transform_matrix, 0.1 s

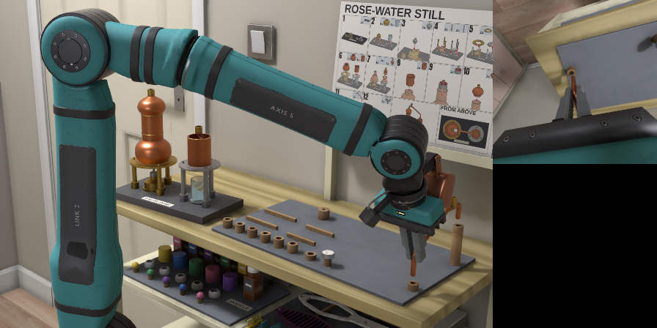R 496 -398 78, 34 5 -94, -15 99 0, 8. Camera -443 -1133 598, 58 76 -29, 80 -61 0
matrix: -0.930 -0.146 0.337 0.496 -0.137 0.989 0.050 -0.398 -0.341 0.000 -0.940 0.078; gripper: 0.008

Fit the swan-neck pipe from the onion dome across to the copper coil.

matrix: -0.924 -0.206 0.322 0.493 -0.198 0.978 0.060 -0.367 -0.327 -0.008 -0.945 0.126; gripper: 0.000
